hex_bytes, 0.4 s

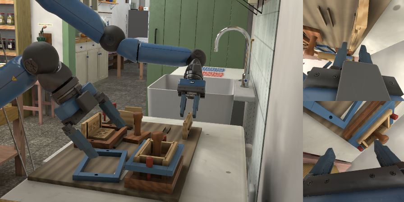R -94 269 762, 62 78 6, 51 -46 72, 94. L 137 311 1161, -15 76 -63, 97 0 -23, 31. Base. Camera 397, 1 23 97, 100 -4 0

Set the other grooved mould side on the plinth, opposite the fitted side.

80080080080080080000086580187A8057FA7FFAAD800800800
